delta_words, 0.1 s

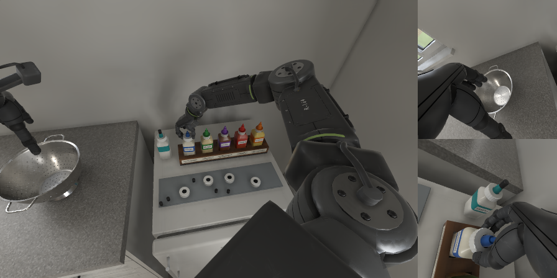R -87 555 531, 18 98 -6, -93 18 31, 33, tips 12 16 104, 20 62 105, 5 62 105, -8 33 51, -18 33 46. L -328 243 238, 0 100 0, 67 0 -75, 81, tips 13 10 103, 18 -89 104, 3 -90 105, -11 -90 102, -24 -88 86. Base. Head -42 47. Camera 691, 0 73 68, 100 0 0

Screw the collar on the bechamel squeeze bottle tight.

R right 0 cw 31 close 14t503524493i498486497m500486496r500500498l500501498 L right 0 B500500500 E500499
